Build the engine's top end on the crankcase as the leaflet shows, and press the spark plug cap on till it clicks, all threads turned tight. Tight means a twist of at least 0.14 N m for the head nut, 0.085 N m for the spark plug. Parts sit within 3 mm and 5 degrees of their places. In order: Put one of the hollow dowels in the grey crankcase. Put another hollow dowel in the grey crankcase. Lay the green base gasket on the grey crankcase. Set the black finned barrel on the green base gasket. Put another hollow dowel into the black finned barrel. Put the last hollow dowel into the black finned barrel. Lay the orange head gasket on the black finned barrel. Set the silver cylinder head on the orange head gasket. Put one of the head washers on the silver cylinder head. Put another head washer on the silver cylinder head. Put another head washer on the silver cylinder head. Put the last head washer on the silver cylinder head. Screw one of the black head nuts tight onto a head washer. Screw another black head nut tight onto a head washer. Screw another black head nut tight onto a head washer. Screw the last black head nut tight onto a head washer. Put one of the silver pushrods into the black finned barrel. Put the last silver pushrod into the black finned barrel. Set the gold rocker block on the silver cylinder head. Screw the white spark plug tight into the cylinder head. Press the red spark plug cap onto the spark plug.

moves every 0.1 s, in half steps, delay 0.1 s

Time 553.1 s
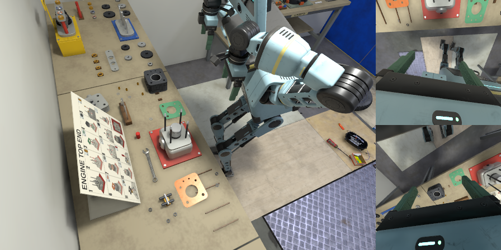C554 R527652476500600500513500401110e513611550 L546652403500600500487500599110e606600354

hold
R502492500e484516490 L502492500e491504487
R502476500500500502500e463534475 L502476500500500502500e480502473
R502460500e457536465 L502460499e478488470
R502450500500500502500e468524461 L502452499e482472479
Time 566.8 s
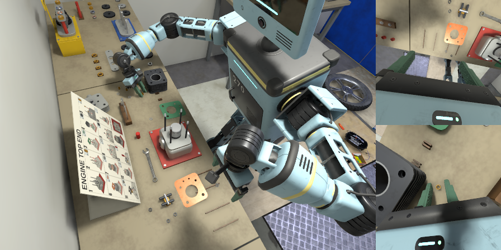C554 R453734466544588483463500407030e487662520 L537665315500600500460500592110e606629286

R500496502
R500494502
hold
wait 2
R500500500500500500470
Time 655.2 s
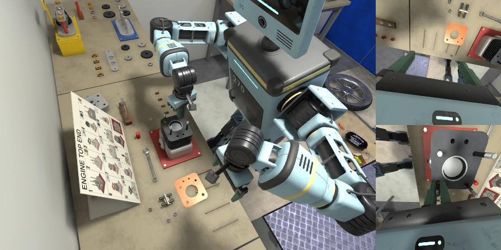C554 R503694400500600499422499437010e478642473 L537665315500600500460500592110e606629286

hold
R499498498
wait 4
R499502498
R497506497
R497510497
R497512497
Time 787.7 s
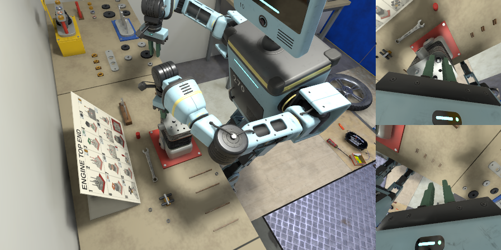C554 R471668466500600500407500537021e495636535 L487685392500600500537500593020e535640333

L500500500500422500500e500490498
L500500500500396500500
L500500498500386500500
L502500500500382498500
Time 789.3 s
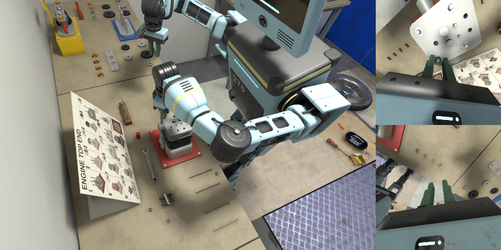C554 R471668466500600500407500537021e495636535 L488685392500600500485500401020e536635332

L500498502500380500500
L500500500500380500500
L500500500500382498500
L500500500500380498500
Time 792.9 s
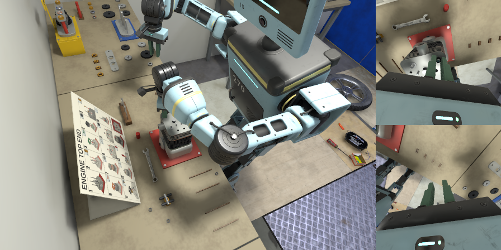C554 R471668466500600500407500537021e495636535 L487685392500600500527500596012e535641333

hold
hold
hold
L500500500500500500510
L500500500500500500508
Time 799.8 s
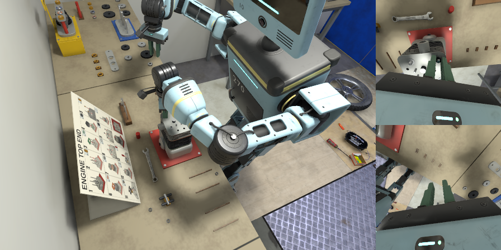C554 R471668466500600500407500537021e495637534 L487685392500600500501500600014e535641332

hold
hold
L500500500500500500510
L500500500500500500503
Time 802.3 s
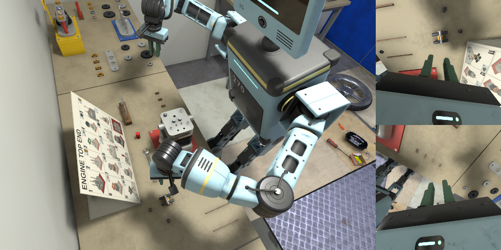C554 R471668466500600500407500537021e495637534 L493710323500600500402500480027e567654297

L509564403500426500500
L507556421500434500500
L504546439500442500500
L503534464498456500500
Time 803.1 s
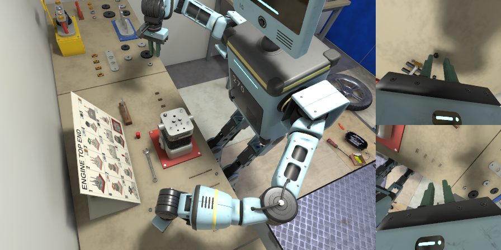C554 R471668466500600500407500537021e495637534 L495729300500600500440500420027e571662296

hold
hold
hold
hold
L500500500500508500500
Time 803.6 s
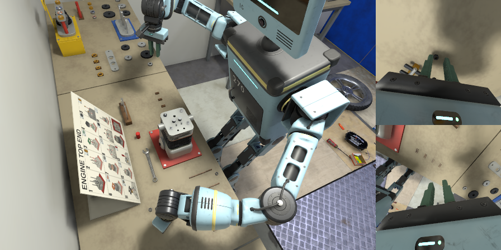C554 R471668466500600500407500537021e495637534 L495730300500600500440500420027e571662296

L500502502498522500500
L501504502498530500500
L501504504500534500500
L503504503500534500500
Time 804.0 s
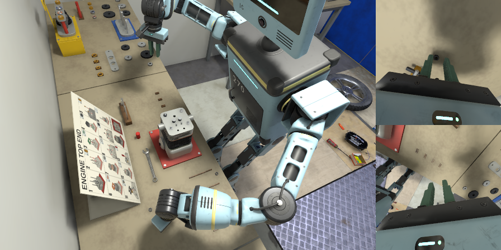C554 R471668466500600500407500537021e495637534 L495731300500600499428500431027e571662296

L503504505500534500500
L501504504500534500500
L501504504500534500500
L501506502500526500500
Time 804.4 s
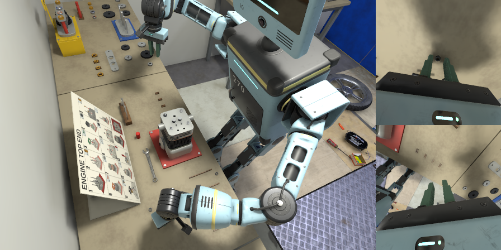C554 R471668466500600500407500537021e495637534 L496732301500600500413500451027e571662296

L502508500500512500500
L500512500
L500512500
L500512500e498498501
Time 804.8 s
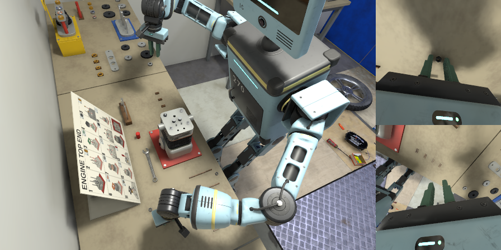C554 R471668466500600500407500537021e495637534 L496734301500600500409500459027e571663296

L500510500
L500500500
hold
hold
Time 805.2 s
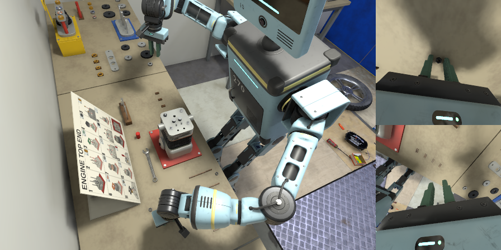C554 R471668466500600500407500537021e495637534 L496734301500600500409500459027e571662296

hold
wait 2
L500498500
L500496500
hold
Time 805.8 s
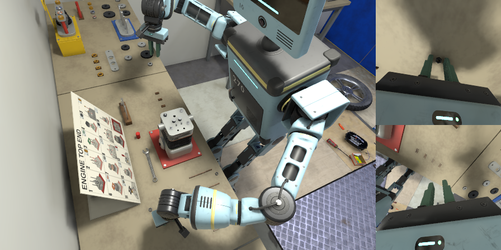C554 R471668466500600500407500537021e495637534 L496734301500600500409500459027e571662296

hold
hold
L500500500500500500473
hold
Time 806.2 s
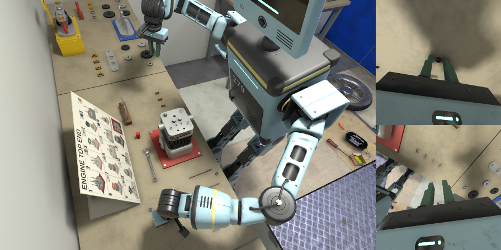C554 R471668466500600500407500537021e495637534 L496734301500600500409500459017e571662296

hold
hold
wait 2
L500482500
L500460500500496500500
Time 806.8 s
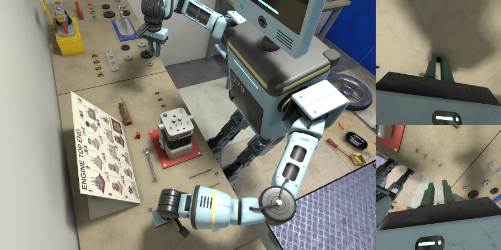C554 R471668466500600500407500537021e495637534 L496733301500600500409500459012e571662296

L500434502500470500500
L502418509500442500500
L503418523500424500500
L505428538502414499500
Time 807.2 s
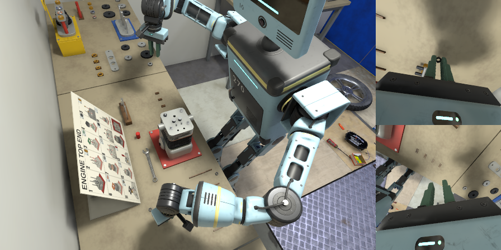C554 R471668466500600500407500537021e495637534 L496719303499600499424499435012e573655294

L510438552502410499500
L511444564500412500500
L514450578500414500500
L516450588502416499500
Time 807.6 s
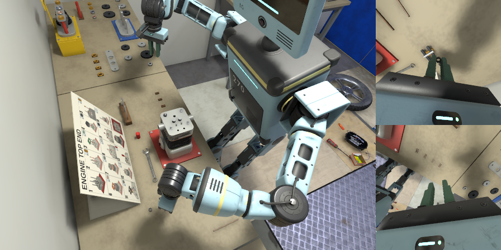C554 R471668466500600500407500537021e495637534 L498706315499600499479499402012e572652294

L518450597502418499500
L518452605500420498500
L519452609500422498500
L518452613500424500500
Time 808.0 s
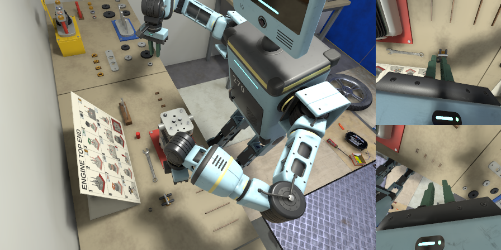C554 R471668466500600500407500537021e495637534 L502695336500600500538500408012e566649297

L521452618502424500500
L522452621502426499500
L521454618502428499500e443468548
L520456614500432498500e444450554
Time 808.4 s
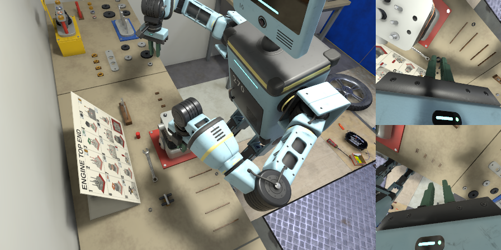C554 R471668466500600500407500537021e495637534 L507685361500600500581500441012e555644306

L517464599500438500500e455442549
L514474578500446500500e467454541
L510482554502456499500
L505492530502468499500
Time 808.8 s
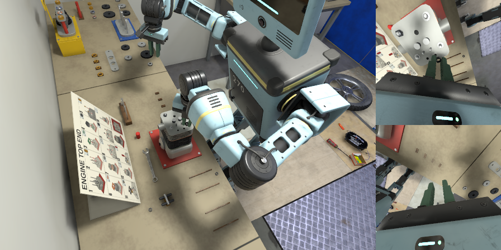C554 R471668466500600500407500537021e495637534 L510678381500600499598500481012e547634315

L501506513502480500500
L499516504
L500518500500498500500
hold
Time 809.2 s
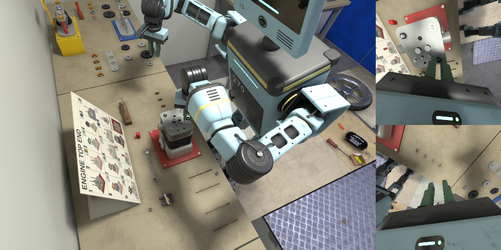C554 R471668466500600500407500537021e495637534 L510679383500600500600500493012e546635316

hold
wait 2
L500502500
hold
hold
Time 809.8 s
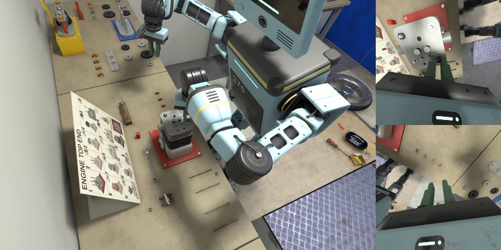C554 R471668466500600500407500537021e495637534 L510680383500600500600500493012e546635316

hold
L502500500
L503504503
L503506503
L501508502
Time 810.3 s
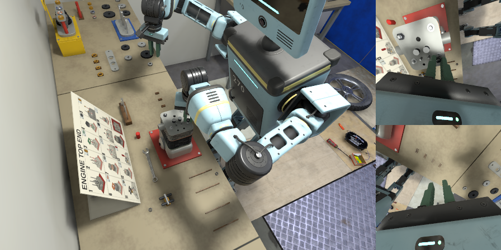C554 R471668466500600500407500537021e495637534 L511681384500600500600500493012e546636316

L500510500
L500512500
L500510500
L500510500
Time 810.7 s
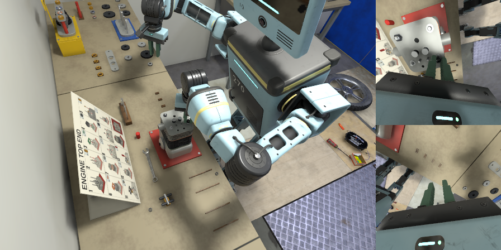C554 R471668466500600500407500537021e495637534 L511683384500600500600500493012e546637316

L500510500
L500510500
L500510498
L500500500
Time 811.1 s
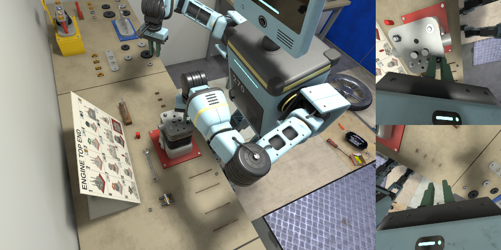C554 R471668466500600500407500537021e495637534 L511684384500600500600500493012e546637316

hold
hold
hold
hold
hold
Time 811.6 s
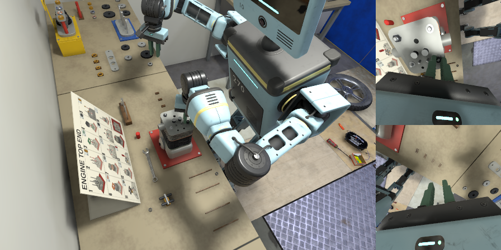C554 R471668466500600500407500537021e495637534 L511684384500600500600500493012e546637316

L500500498500540500500
L500500498500580500500
L500500498500604500500
L500500498500614502500
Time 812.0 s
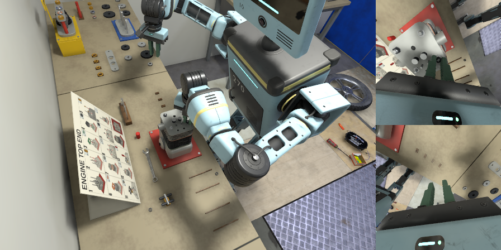C554 R471668466500600500407500537021e495637535 L511684384500600500585500447012e546639316

L500500498500618502500
L500500498498620501500
L500500498498620501500
L500500500500620500500
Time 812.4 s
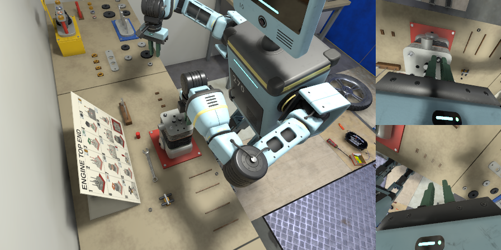C554 R471668466500600500407500537021e495637535 L511684384500600500513500401012e545641316

L500500500500620500500
L500500500500620502500
L500500500500620502500e500502498
L500500500500618500500
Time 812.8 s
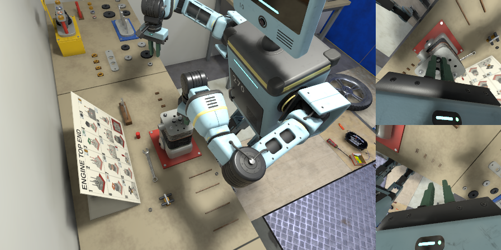C554 R471668466500600500407500537021e495637534 L511684384499600500431500428012e545643316

L500500500500620500500
L500500500500620502500
L500500500500620502500
L500500500500618500500
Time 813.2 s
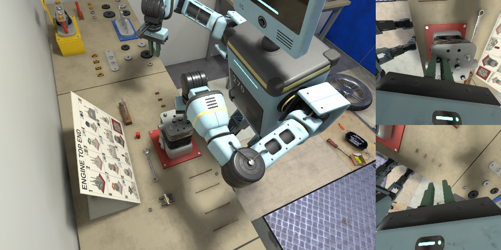C554 R471668466500600500407500537021e495637534 L511684384499600500400499497012e545644316

L500500500500618500500
L500500500500620502500
L500500500500620502500
L502500500500620502500e500500500
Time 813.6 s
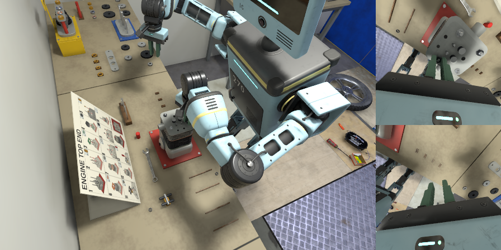C554 R471668466500600500407500537021e495637534 L511684384500600500443499582012e545646317

L502500500500620500500
L502500500498620500500
L502500500500618500500
L502500500500610500500
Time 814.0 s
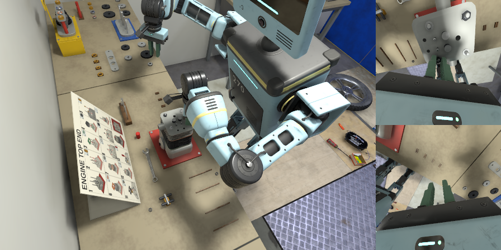C554 R471668466500600500407500537021e495637534 L511684384500600500527500596012e545647317

L502500500500570500500
L502500500500526500500
hold
hold
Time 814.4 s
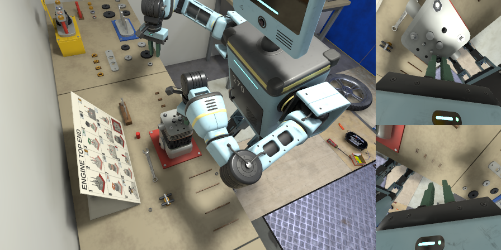C554 R471668466500600500407500537021e495637534 L511684384500600500556500583012e545647317

L502500500500500500510
L502500500500500500505
hold
hold
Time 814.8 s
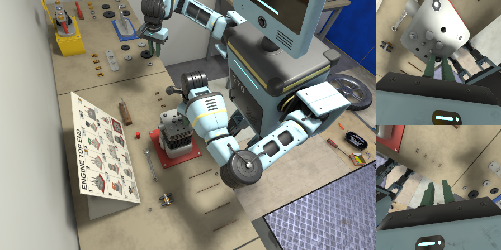C554 R471668466500600500407500537021e495637534 L511684384500600500556500583017e545647317

L498502500500492500500e502488499
L498500500500460500500e505466495
L499498498500424500500e505458495
L500500500500398498500e505454495
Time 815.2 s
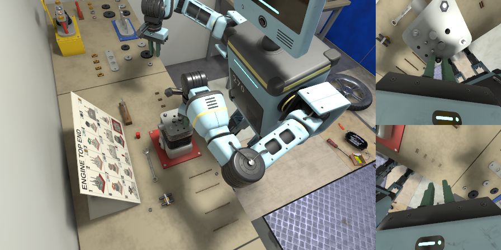C554 R471668466500600500407500537021e495637535 L511684384499600500539500592017e545644316

L500500500500386498500
L498498500500382500500
L500500500502380500500e504486499
L500500500502380500500
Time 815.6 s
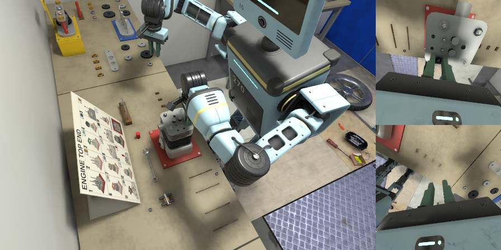C554 R471668466500600500407500537021e495637534 L511684384500600500447500585017e546637316

L500500500500380500500
L500502500500380498500
L500498500500380500500e502484499
L500500500500382500500
